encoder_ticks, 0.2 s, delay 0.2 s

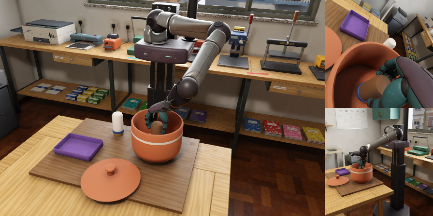R joints -65 90 -68 78 -133 -76 -72, 510 137 144, 1 0 -100, -30 -95 0, 54, tips 15 12 125, 21 81 126, 3 82 126, -12 81 121, -28 83 110. Torso joints 925. Base. Camera 1334 357 717, -85 -21 -49, -26 97 4
1311,3072,1275,2935,535,1187,1226,54,15,12,125,21,81,126,3,82,126,-12,81,121,-28,83,110,925,0,0,2048

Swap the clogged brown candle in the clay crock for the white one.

1515,3062,1312,2782,690,903,1744,54,15,12,125,21,81,126,3,82,126,-12,81,121,-28,83,110,925,0,0,2048
